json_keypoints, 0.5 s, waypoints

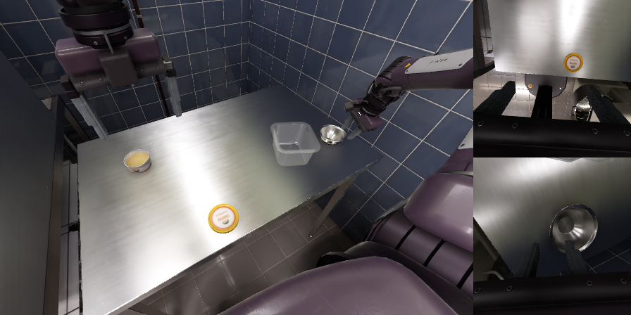R 430 -699 113, 26 -7 -96, 93 -25 27, 38. L 443 -40 400, 0 0 -100, 0 -100 0, 110. Camera 124 -43 601, 59 -33 -73, -49 -87 0
{"right": {"points": [399.4, -690.5, 228.5, 403.0, -691.6, 105.1, 457.3, -706.2, 120.6]}, "left": {"points": [442.7, -40.0, 520.4, 442.6, -104.7, 400.3, 442.7, 25.3, 400.6]}}

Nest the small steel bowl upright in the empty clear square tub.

{"right": {"points": [416.7, -697.3, 152.2, 420.9, -698.5, 28.8, 475.1, -713.0, 44.6]}, "left": {"points": [442.7, -40.0, 520.4, 442.7, -104.9, 400.3, 442.8, 25.1, 400.5]}}
